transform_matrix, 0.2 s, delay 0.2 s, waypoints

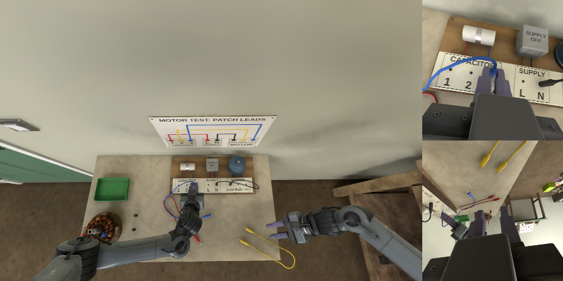R 166 -231 987, -16 70 -70, -97 -22 0, 26. L 345 77 901, 71 1 -70, 1 -100 0, 11. Base. Head 0 69. Camera 216 0 1806, 36 0 -93, 0 -100 0
right matrix: 0.157 -0.975 -0.158 0.166 -0.681 -0.223 0.698 -0.231 -0.715 -0.002 -0.699 0.987; gripper: 0.026
left matrix: 0.701 0.013 0.713 0.345 0.011 -1.000 0.007 0.077 0.713 0.003 -0.701 0.901; gripper: 0.011
base: 0.000 0.000 0.000
head: -0.001 1.199

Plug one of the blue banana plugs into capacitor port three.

right matrix: 0.157 -0.975 -0.158 0.166 -0.681 -0.223 0.698 -0.231 -0.715 -0.001 -0.699 0.987
left matrix: 0.706 0.014 0.708 0.343 0.013 -1.000 0.007 0.077 0.708 0.005 -0.706 0.888; gripper: 0.000
head: 0.001 1.199
